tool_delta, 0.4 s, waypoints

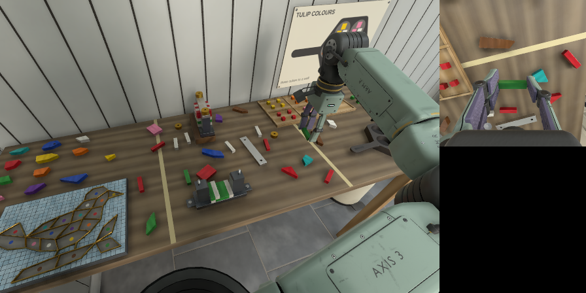R 284 413 482, 0 100 0, 6 0 -100, 49. Base. Camera 486, 0 71 71, 100 0 0

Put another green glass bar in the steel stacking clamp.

R498500499500500500494 B515556500
